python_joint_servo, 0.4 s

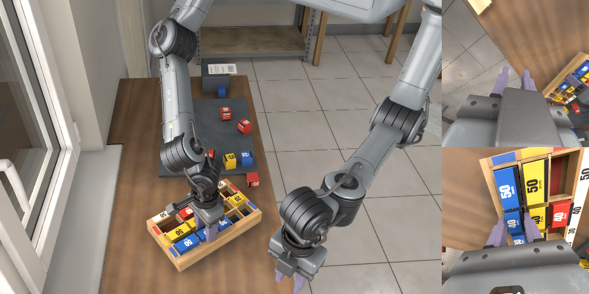R joints 37 13 -78 60 -55 -40 -48, 392 -69 57, 0 0 -100, -25 -97 0, 37. L joints 5 -2 1 92 -21 -97 20, 460 214 204, 0 0 -100, 0 -100 0, 30. Torso joints 622. Base. Camera 895 374 946, -59 -46 -66, -63 78 1
right.servo_j([0.641, 0.229, -1.357, 1.044, -0.957, -0.706, -0.845])
right.gripper.move(0.037)
left.servo_j([0.092, -0.041, 0.025, 1.599, -0.368, -1.697, 0.346])
left.gripper.move(0.030)
torso.move(0.622)
base.move(0.000, 0.000, 0.000)

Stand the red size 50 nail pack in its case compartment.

right.servo_j([0.647, 0.251, -1.336, 1.105, -1.011, -0.730, -0.800])
right.gripper.move(0.048)
left.servo_j([0.092, -0.041, 0.024, 1.599, -0.367, -1.697, 0.347])
